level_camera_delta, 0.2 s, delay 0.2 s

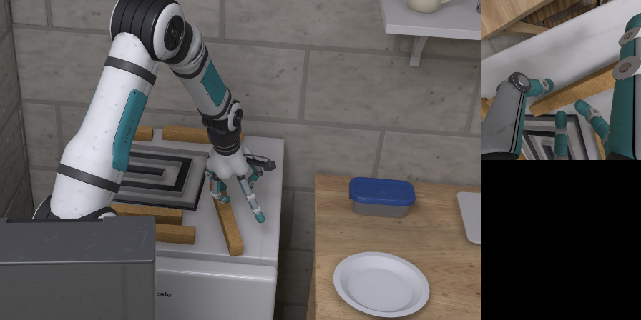R 38 1082 1512, 15 95 26, -96 20 -19, 44, tips 0 -30 147, 110 -36 132, 17 24 147, -17 24 146, -110 -36 132. Base. Camera 2016, 3 55 83, 100 -5 0

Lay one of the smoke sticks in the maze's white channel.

R487515491479500513501t500501500i503499497m500500500r500500500l497499497
